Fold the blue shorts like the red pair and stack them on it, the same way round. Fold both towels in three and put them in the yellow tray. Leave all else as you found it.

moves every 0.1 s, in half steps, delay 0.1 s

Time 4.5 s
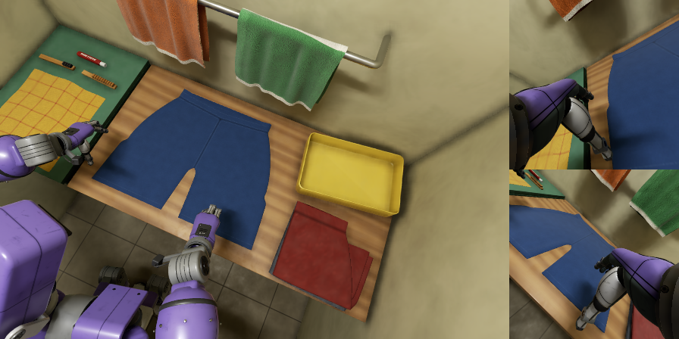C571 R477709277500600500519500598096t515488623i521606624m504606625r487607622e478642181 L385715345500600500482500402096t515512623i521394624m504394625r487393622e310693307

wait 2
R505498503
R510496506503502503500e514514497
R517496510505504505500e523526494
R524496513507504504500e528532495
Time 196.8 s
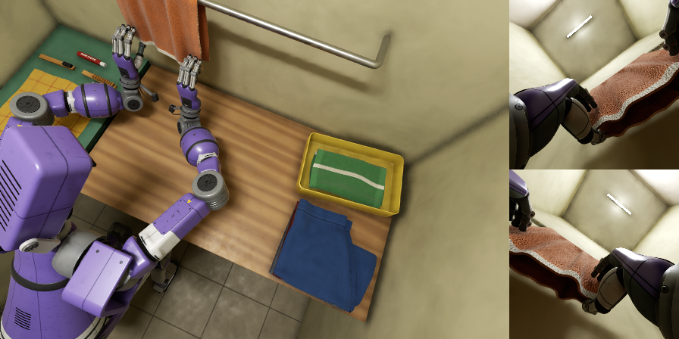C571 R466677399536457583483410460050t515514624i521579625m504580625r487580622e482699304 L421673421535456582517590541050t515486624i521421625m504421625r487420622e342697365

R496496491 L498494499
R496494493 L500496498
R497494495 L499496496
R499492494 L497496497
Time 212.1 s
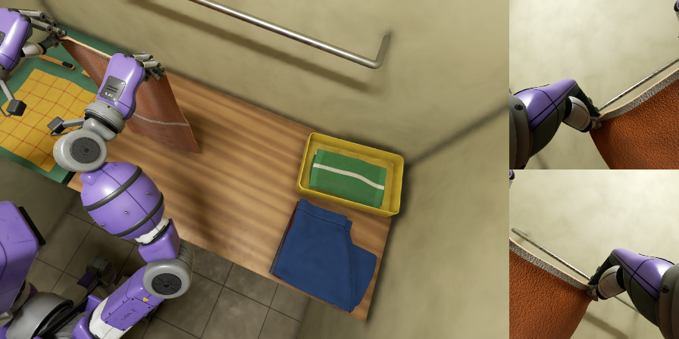C571 R455621349530564570525423559000t516539626i521550626m504548626r487546621e466659252 L405622370530564570475577441000t514464625i521452625m504452626r487453622e325656317

R510504522 L510502522
R510504524 L510502524
R510504524502500500500 L512504524
R510506524 L510506524
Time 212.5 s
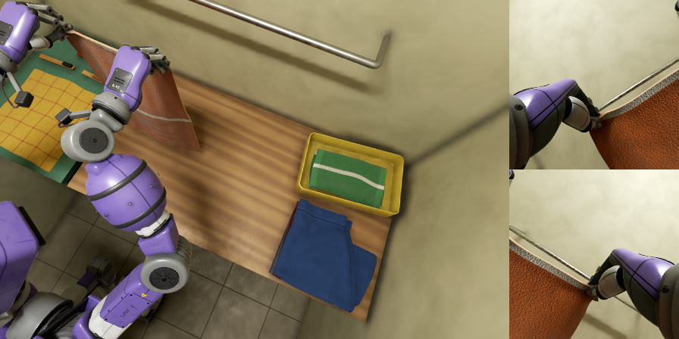C571 R457622355530564571525423559000t516539626i521550626m504548626r487546621e464659255 L408623376530565570475576441000t514464625i521452625m504452626r487453622e328657317

R510510524 L510508524
R510512524 L510512524
R510518524 L510516524
R510522522 L510522522
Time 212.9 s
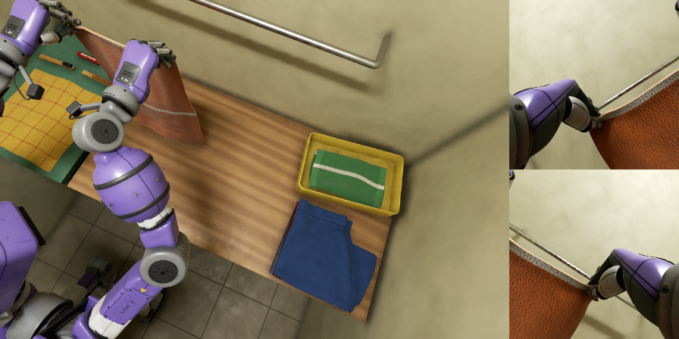C571 R459625359530564571525423559000t516539626i521550626m504548626r487546621e463661257 L409625381530564570475576441000t514464625i521452625m504452626r487453622e330659318

R510528522 L511528522
R511532522 L510532522
R510536522e505516505 L510536522
R510538522e506514501 L510538522
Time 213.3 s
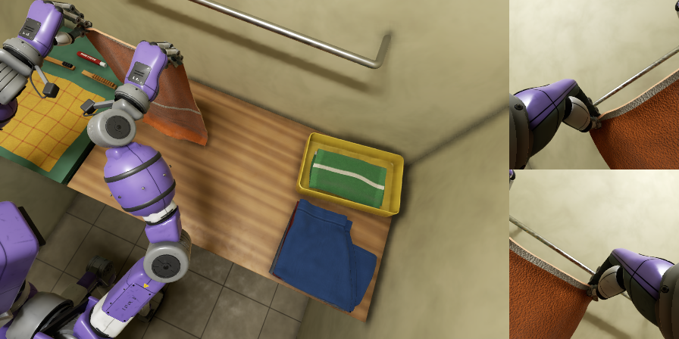C571 R462632364530564571525423559000t516539626i521550626m504548626r487546621e464665259 L412632386530564570475576441000t514464625i521452625m504452626r487453622e331663320

R509538520 L510540522
R509540520 L510542522
R510540522 L510538522e499516506
R510538524 L510536522
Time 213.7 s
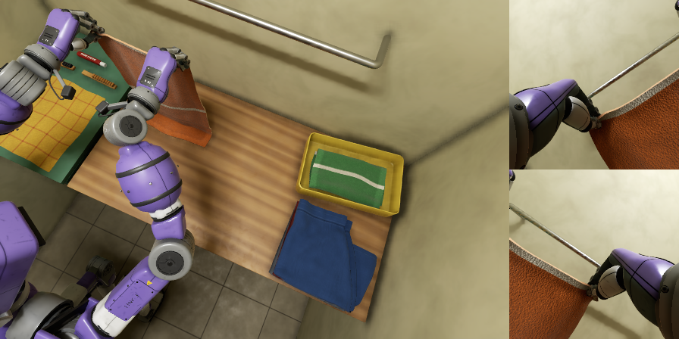C571 R464641369530564571525423559000t516539626i521550626m504548626r487546621e465669260 L414641391530564570475577441000t514464625i521452625m504452626r487453622e331668322

R512534524 L510536524
R512534524 L510534524
R510532524 L510532524
R510530524 L510530524
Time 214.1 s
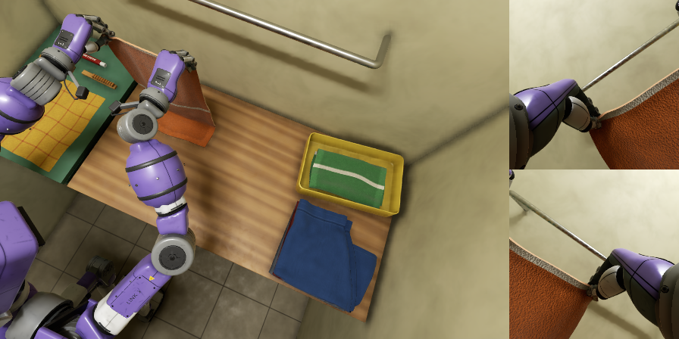C571 R466648375530564571525423559000t516539626i521550626m504548626r487546621e465673263 L416648396530564570475576441000t514464625i521452625m504452626r487453622e333672323

R512528524 L512528524
R510528522 L511528522
R510528522 L510528522
R509526520 L509526520
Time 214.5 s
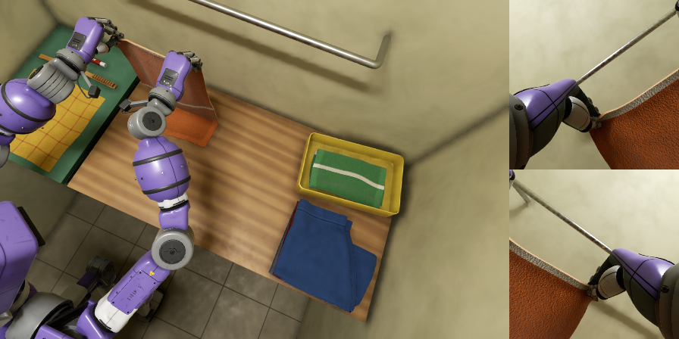C571 R468655380530564571525423559000t516539626i521550626m504548626r487546621e463676265 L418655401530564570475577441000t514464625i521452625m504452626r487453622e336675323

R509524518 L509524518
R509522518 L509522518
R507522519 L507520519
R508520517 L508520515
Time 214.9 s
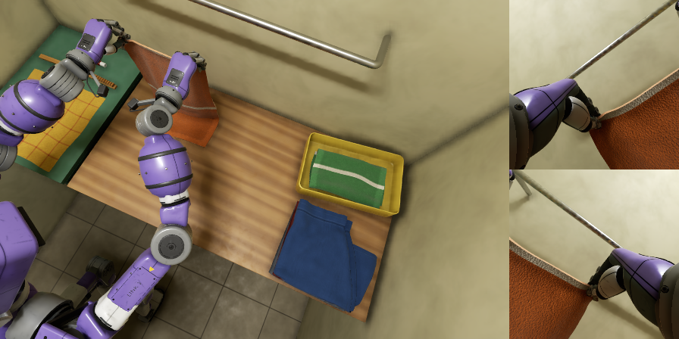C571 R470660384530564571525423559000t516539626i521550626m504548626r487546621e461679268 L420660406530564570475577441000t514464625i521452625m504452626r487453622e339677323

R507516513 L507518513
R505514511 L505514513
R502508508 L502508508
hold
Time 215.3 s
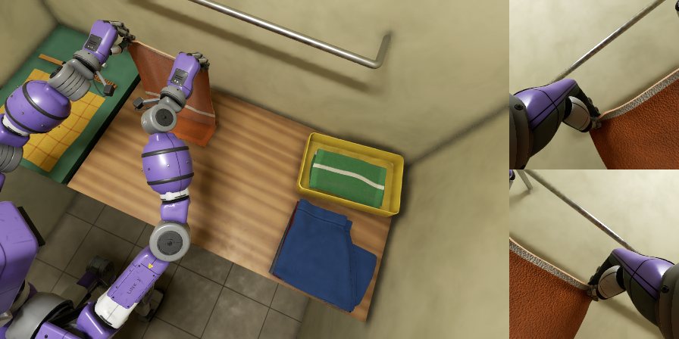C571 R471663387530564571525423559000t516539626i521550626m504548626r487546621e460680269 L421663408530564570475576441000t514464625i521452625m504452626r487453622e340679323

hold
hold
hold
R502490500502500500500 L500488500502500500500
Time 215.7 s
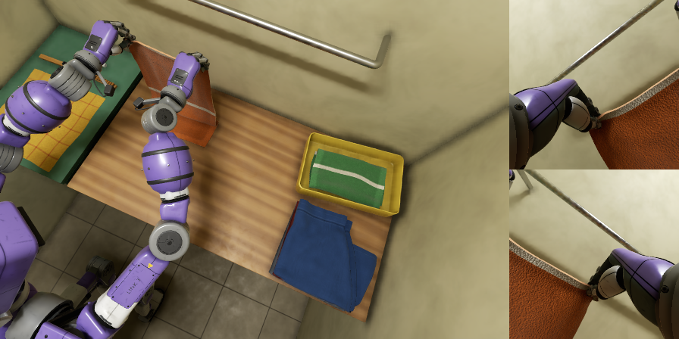C571 R471663387530564571525423559000t516539626i521550626m504548626r487546621e460680269 L421663408530564570475577441000t514464625i521452625m504452626r487453622e340679323

R502478500504500499500 L500478500504500499500
R500472500503500497500e494494501 L502472501506500499500e505482495
R500472502505500497500 L503472503505500497500
R501472504508500498500e494482501 L501472504507500496500e507492496
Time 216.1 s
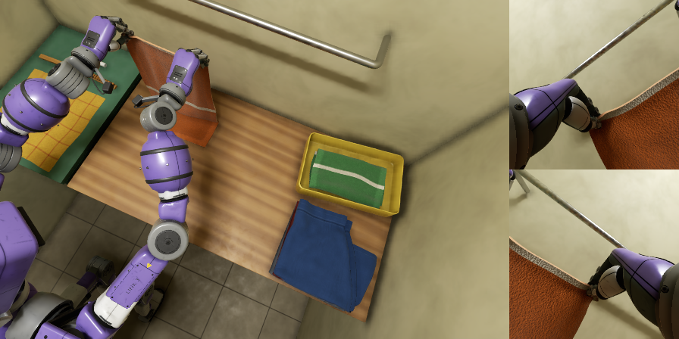C571 R471657387531561573524421556000t516539626i521550626m504548626r487546621e459679270 L422657408531561573476579444000t514464625i521452625m504452626r487453622e342676322

R501474506508500498500 L501474504507500496500e510492498
R503478505507500496500 L501478504507500496500e505492497
R503482505507500496500 L503480505509500496500
R503488505507500496500 L504488507510500498500
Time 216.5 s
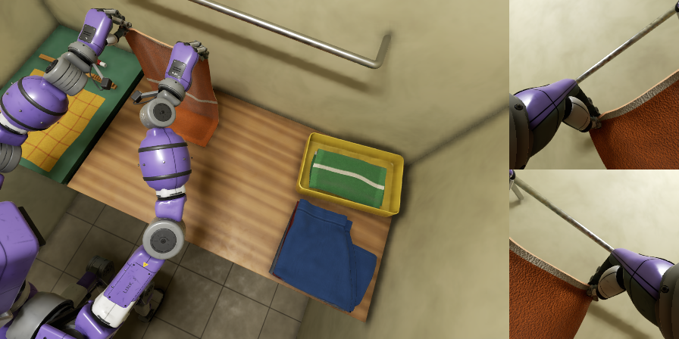C571 R472652388533556576522417552000t516539626i521550626m504549626r487546621e457676270 L422652410532556576478583449000t514464625i521452625m504452626r487453622e343674321

R502494508507500496500 L506494507508500498500
R504502509506500499500 L504502509505500497500
R504506509506500499500 L504506509505500497500
R505512511 L503512512
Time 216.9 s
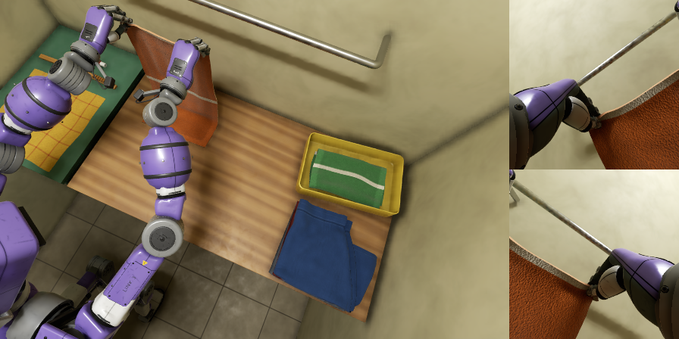C571 R473652390534552579520414548000t516539626i521550626m504549626r487546621e456678272 L423652412533551579480586453000t514464625i521451625m504452626r487453622e345676321

R505516513504500499500 L505518513504500499500
R505520513504500499500 L505520513504500499500
R507524513503500497500 L505524513503500497500
R507526513503500497500 L505526513503500497500
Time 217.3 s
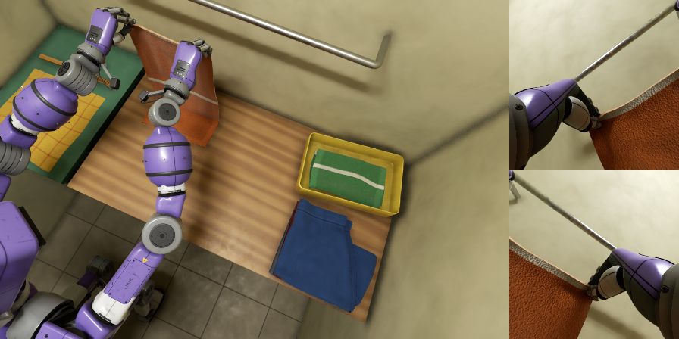C571 R474656393534549580519413545000t516539626i521550625m504549626r487546621e455681273 L424656415534549580481587455000t514464625i521451625m504452626r487453622e347678321

R505528513504500499500 L505528513504500499500
R505526511504500499500 L504526509
R504524507 L504524507502500500500
R501512504 L503514505
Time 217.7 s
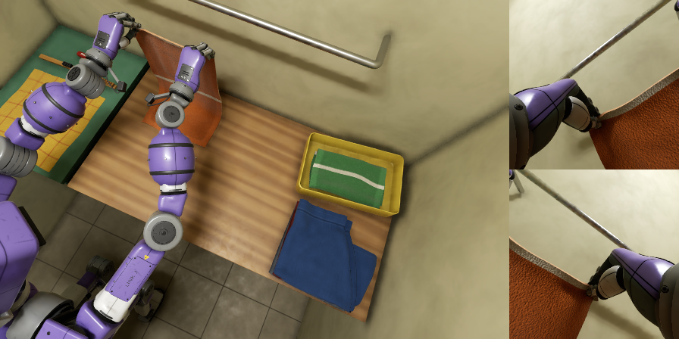C571 R475662396534547581519412543000t516539626i521550625m504549626r487546621e454685275 L425662417534547581481588457000t514464625i521451625m504452626r487453622e348682321

R500504502
hold
hold
hold
